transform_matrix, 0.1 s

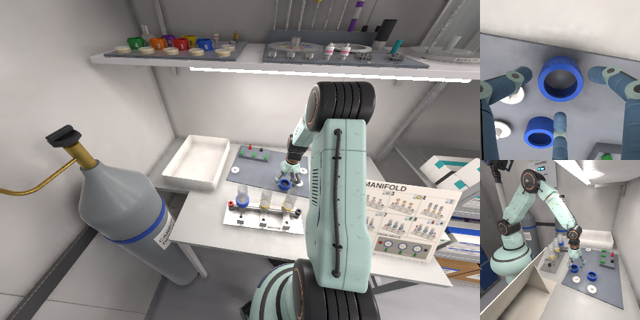R 393 -303 55, 0 0 -100, 90 44 0, 73, tips 0 -44 147, 39 22 147, -38 23 146. Base. Camera 40 170 724, 63 -35 -69, -48 -87 0
matrix: -0.435 0.900 0.004 0.393 0.900 0.435 -0.005 -0.303 -0.006 0.002 -1.000 0.055; gripper: 0.073; thumb: 0.000 -0.044 0.147; index: 0.039 0.022 0.147; middle: -0.038 0.023 0.146
base: 0.000 0.000 0.000

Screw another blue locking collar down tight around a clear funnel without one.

matrix: -0.480 0.877 0.004 0.393 0.877 0.480 -0.004 -0.302 -0.006 0.002 -1.000 0.042; middle: -0.038 0.023 0.147
